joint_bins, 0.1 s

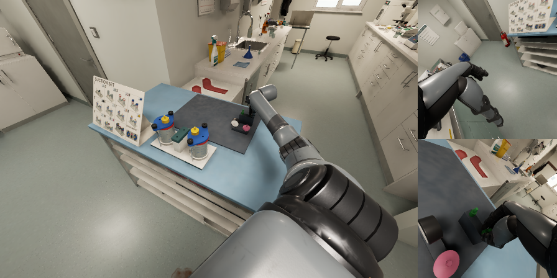R joints 18 54 9 60 34 -59 20, 544 -720 90, 0 0 -100, 75 -66 0, 6, tips 16 34 123, 24 56 125, 6 57 124, -13 40 63. L joints -24 71 65 127 90 -97 16, 371 481 404, 0 0 -100, -100 0 0, 96, tips 17 13 122, 29 -106 123, 6 -107 125, -18 -107 121. Torso joints 732. Base. Head -38 45. Camera 114 -50 629, 56 -44 -71, -62 -79 0

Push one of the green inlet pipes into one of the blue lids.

128 129 129 131 129 125 128 0 128 128 128 128 128 128 128 128 128 128 128 127 128 128 128 128 128 128 128 255 128 128 128 128 128 128 128 128 128 128 128 128 128 128 128 128 128 128
